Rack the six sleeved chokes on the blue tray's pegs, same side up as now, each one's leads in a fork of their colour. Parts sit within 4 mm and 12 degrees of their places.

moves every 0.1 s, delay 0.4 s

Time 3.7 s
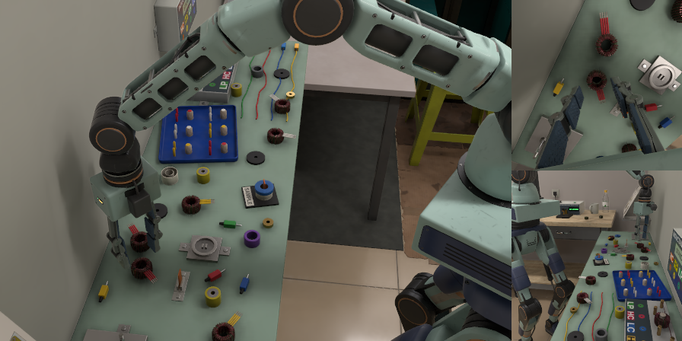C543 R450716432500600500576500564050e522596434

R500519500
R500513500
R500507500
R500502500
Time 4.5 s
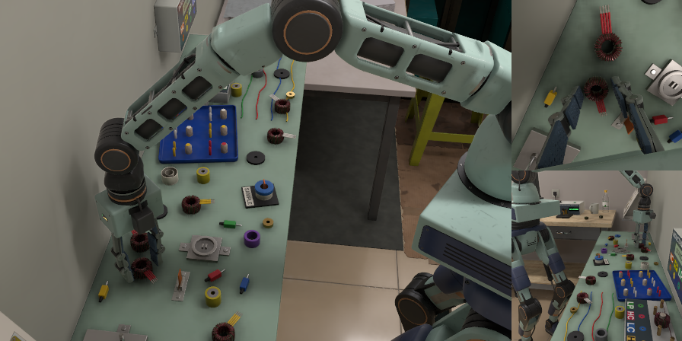C543 R450726432500600500576500564050e519602434

R500500500500500500460
R500500500500500500460
R500499500
R500492500
R500484500500501500500
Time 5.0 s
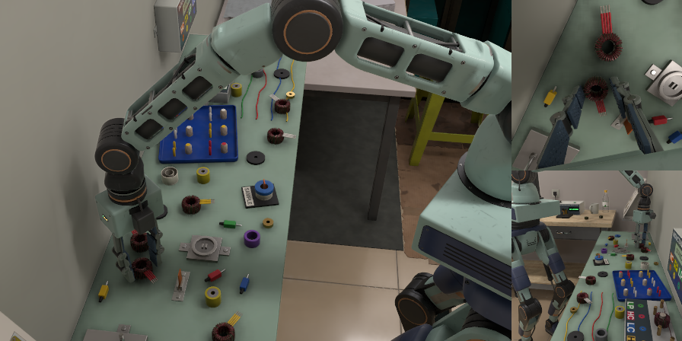C543 R450726432500600500576500565041e519602434

R501474503500503500500
R503467508500506500500
R508467522500515500500
R514474536500526500500
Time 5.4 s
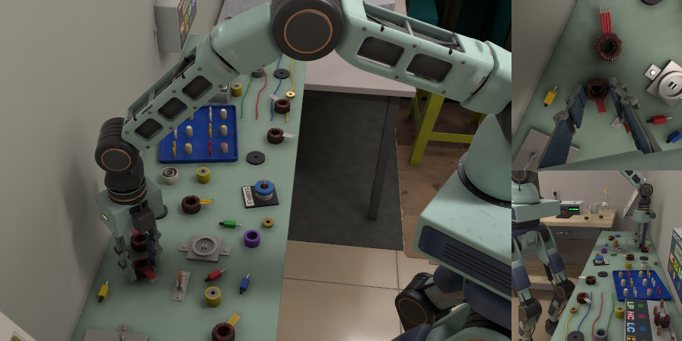C543 R450725432500600500576500565039e519601434

R519485546499534499500
R521494552500538499500
R521499553500539500500
R521500554501539500500
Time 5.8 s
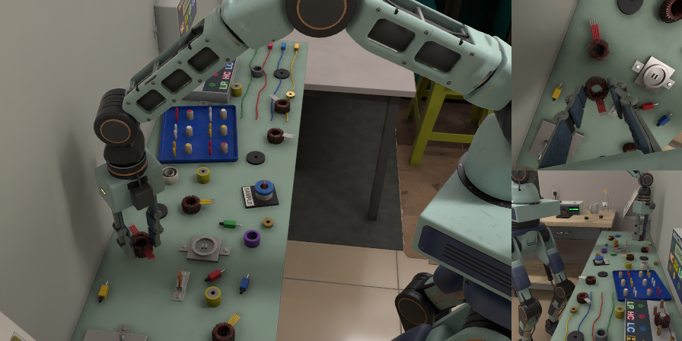C543 R452712436500600501583500556039e524592436

R522500555501539499500
R522500554501540499500
R522500554501540500500
R522501553501539500500
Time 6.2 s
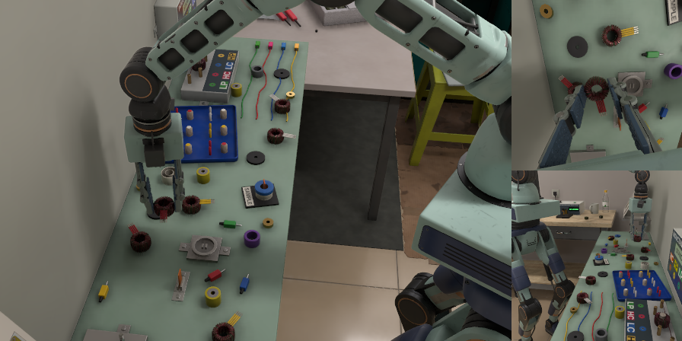C543 R460709458500600500600500504039e528585442

R522505554500539500500
R521508552500538500500
R521511553501538500500
R520512551501537500500
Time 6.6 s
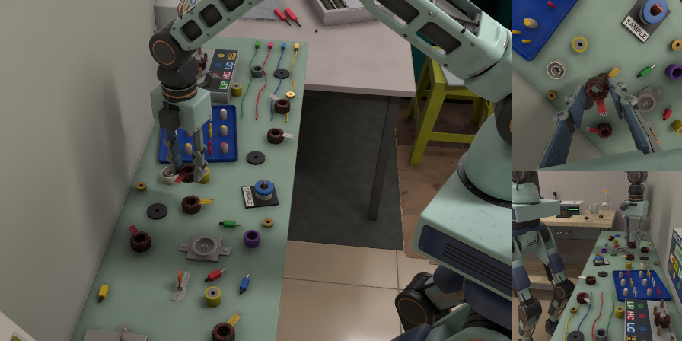C543 R469709482500600500585500447039e530584449

R517512542501531500500
R512511531501522500500
R507508517501512500500
R502505505501504500500
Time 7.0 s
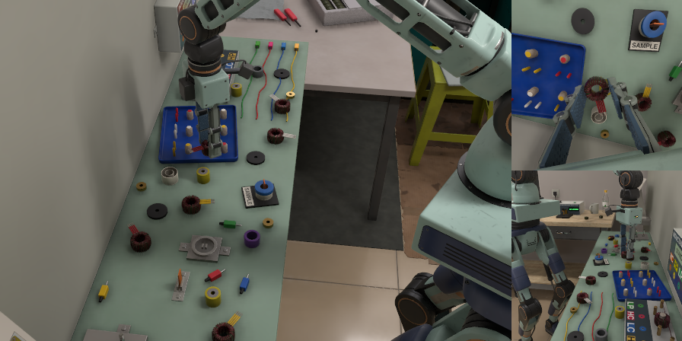C543 R479712505500600500540500408039e530589458

hold
R500501499500500500500
hold
hold
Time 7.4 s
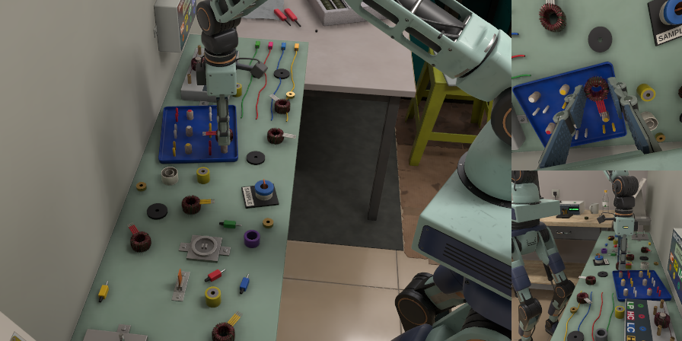C543 R484717519500600500506500400039e529595465

R499501500
R498504500500499500500
R499508500
R499511500500499500500
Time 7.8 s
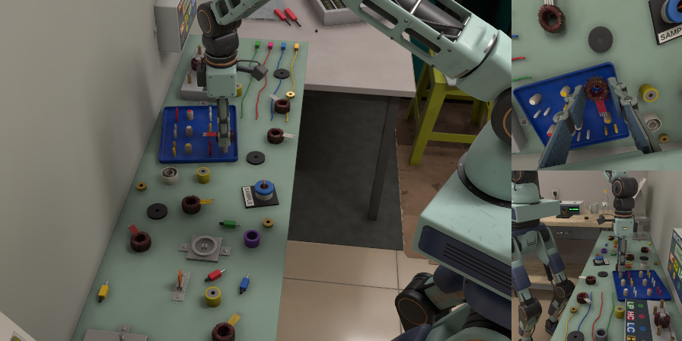C543 R484718519500600500505500400039e529595465

R499512500
R500512500
R500509500
R500505500
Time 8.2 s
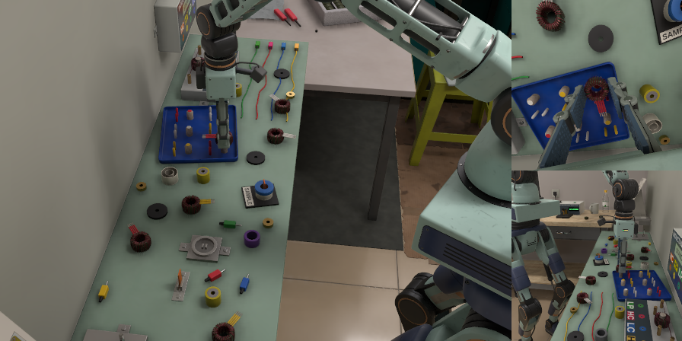C543 R484720519500600500506500400039e528597465

hold
hold
R500500500500500500511
hold
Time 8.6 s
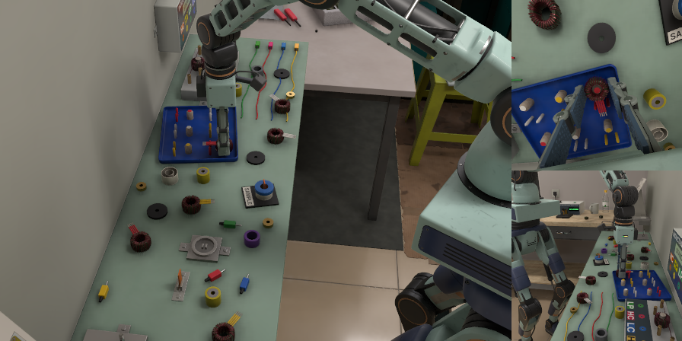C543 R484725520500600500506500400039e527600466

hold
hold
R501500499
R501494499
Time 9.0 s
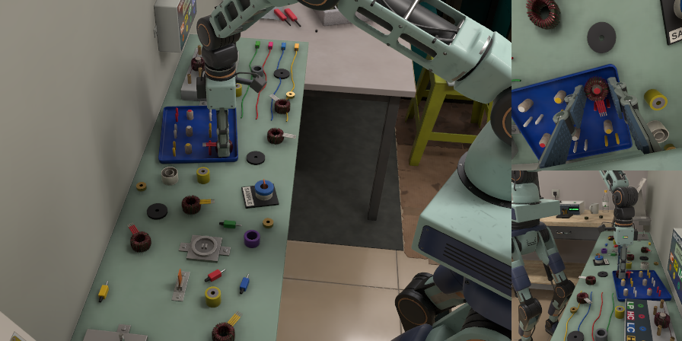C543 R484725520500600500506500400042e527600467

R500486498
R500475492500498500500
R500470482500496500500
R501474466500493500500
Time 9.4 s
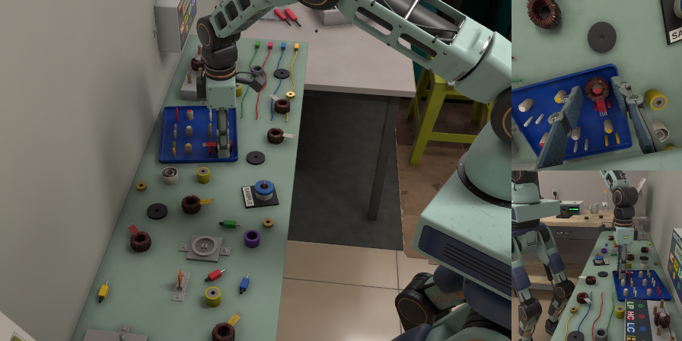C543 R484725520500600500506500400050e527600467

R501482451500489500500
R502491440500487499500
R503497436500487499500
R503500437499487499500
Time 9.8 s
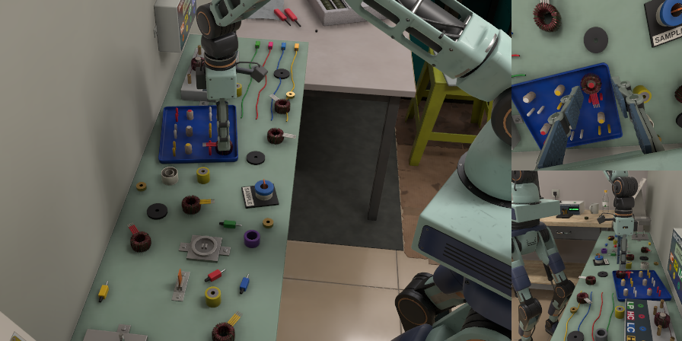C543 R484716516500600500509500400050e529592462

R502500437499486499500
R502500435499486500500
R502500435500487500500
R503500435500486499500
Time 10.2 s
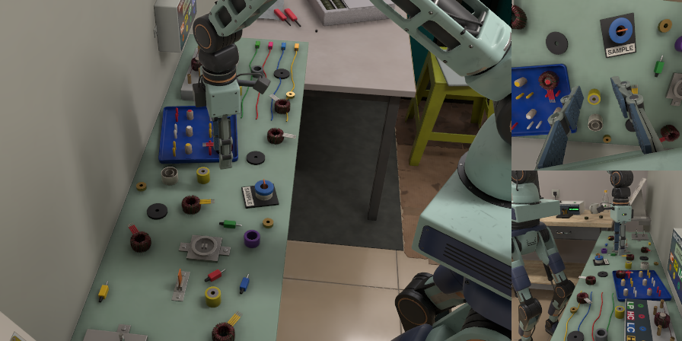C543 R485711491500600501527501404050e533581448

R502500437500486499500
R502500436499487500500
R503500435499487500500
R502501436499486500500e507498474
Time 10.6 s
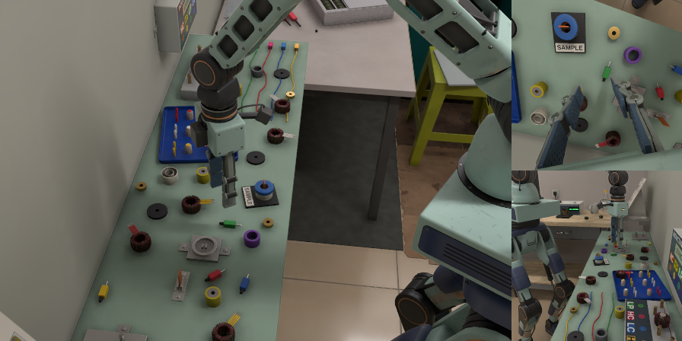C543 R486711463499600501546501411050e536574434

R502503436500486500500e506501474
R502505436500487500500
R503508439499488499500
R502509450499490499500
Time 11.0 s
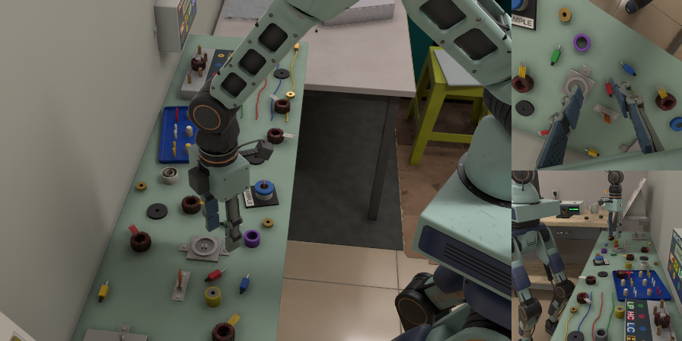C543 R487711435500600500563501423050e540572420

R501509464499492500500
R501507478499495501500
R500505493
R500502500500500500500
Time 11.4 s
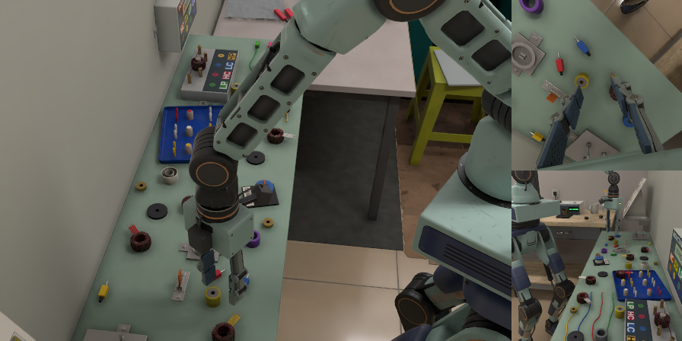C543 R489713407500600501578500437050e542574408

hold
hold
hold
R500505500
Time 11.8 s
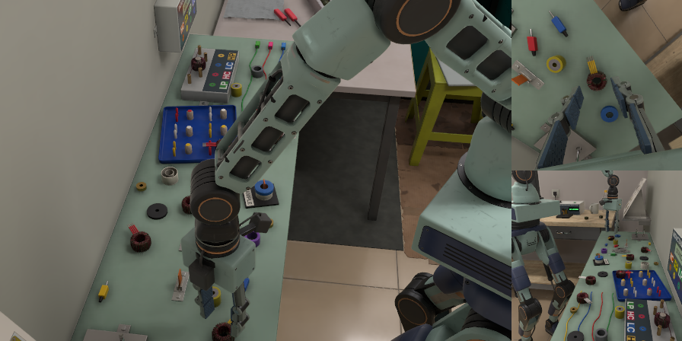C543 R489716396500600500582500443050e542576403

R500510499500499500500
R500515499
R500518499
R500517500
